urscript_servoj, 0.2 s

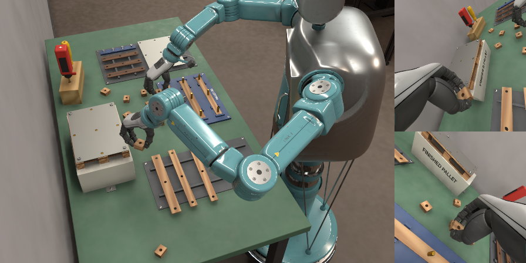R joints 87 27 -86 91 57 -60 42, 584 -56 70, 0 0 -100, 89 46 0, 17, tips 15 29 124, 21 61 126, 4 62 125. L joints 77 57 -53 100 69 -75 19, 568 301 172, 0 1 -100, -95 30 0, 24, tips 15 -26 124, 21 -66 125, 4 -66 125. Torso joints 290. Base. Camera 315 1086 1016, 8 -71 -70, -99 -11 0
servoj([1.5195, 0.4755, -1.4930, 1.5805, 0.9891, -1.0488, 0.7316]) # right
rq_move(209) # right
set_thumb([0.015, 0.029, 0.124]) # right
set_index([0.021, 0.061, 0.126]) # right
set_middle([0.004, 0.062, 0.125]) # right
servoj([1.3390, 0.9981, -0.9219, 1.7408, 1.2020, -1.3164, 0.3293]) # left
rq_move(190) # left
set_thumb([0.015, -0.026, 0.124]) # left
set_index([0.021, -0.066, 0.125]) # left
set_middle([0.004, -0.066, 0.125]) # left
set_torso([0.290])
set_base([0.000, 0.000, 0.0000])

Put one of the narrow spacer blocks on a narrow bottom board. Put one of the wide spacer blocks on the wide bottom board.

servoj([1.5161, 0.5844, -1.4779, 1.6507, 1.0085, -1.0437, 0.7003]) # right
rq_move(248) # right
set_thumb([0.016, 0.043, 0.120]) # right
set_index([0.020, 0.051, 0.123]) # right
set_middle([0.005, 0.058, 0.123]) # right
servoj([1.3370, 0.9942, -0.9449, 1.9081, 1.2513, -1.3195, 0.3585]) # left
rq_move(229) # left
set_thumb([0.016, -0.038, 0.121]) # left
set_index([0.021, -0.058, 0.123]) # left
set_middle([0.004, -0.062, 0.124]) # left
